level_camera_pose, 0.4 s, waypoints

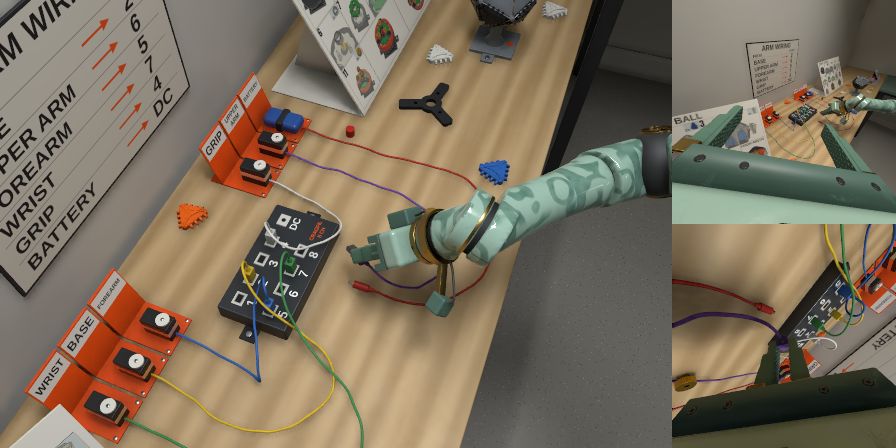R 14 752 481, -64 71 30, -73 -44 -52, 14. L -82 422 -36, -32 24 92, 94 18 29, 110. Base. Camera 826, -3 82 58, 100 4 0
R504688370436571530427456448014 L479605241468524592594518529110 B500500500

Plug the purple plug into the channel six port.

R495682368436570530433429522000 L480605241
